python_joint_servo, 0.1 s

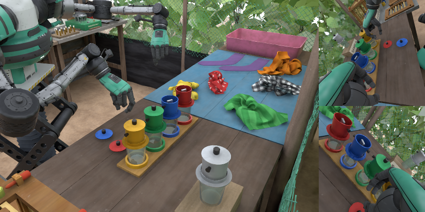R joints 53 41 -71 128 22 -101 88, 409 -96 153, 0 -1 -100, 96 -28 0, 22, tips 15 28 124, 24 65 125, 6 65 125, -10 40 66, -21 39 59. L joints 73 52 -67 85 110 -77 -63, 507 196 221, 0 0 -100, 0 100 0, 5, tips 15 -32 124, 15 -61 125, 6 -44 74, -10 -40 66, -21 -39 60. Torso joints 296. Base. Camera 610 -924 649, -7 86 -51, 100 7 -1
right.servo_j([0.923, 0.723, -1.243, 2.233, 0.383, -1.769, 1.528])
right.gripper.move(0.022)
right.move_thumb(0.015, 0.028, 0.124)
right.move_index(0.024, 0.065, 0.125)
right.move_middle(0.006, 0.065, 0.125)
right.move_ring(-0.010, 0.040, 0.066)
right.move_little(-0.021, 0.039, 0.059)
left.servo_j([1.278, 0.912, -1.170, 1.476, 1.912, -1.341, -1.105])
left.gripper.move(0.005)
left.move_thumb(0.015, -0.032, 0.124)
left.move_index(0.015, -0.061, 0.125)
left.move_middle(0.006, -0.044, 0.074)
left.move_ring(-0.010, -0.040, 0.066)
left.move_little(-0.021, -0.039, 0.060)
torso.move(0.296)
base.move(0.000, 0.000, 0.000)

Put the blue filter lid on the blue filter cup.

right.servo_j([0.835, 0.671, -1.320, 2.263, 0.258, -1.860, 1.670])
right.move_index(0.024, 0.064, 0.125)
left.move_thumb(0.015, -0.033, 0.124)
left.move_index(0.015, -0.062, 0.125)
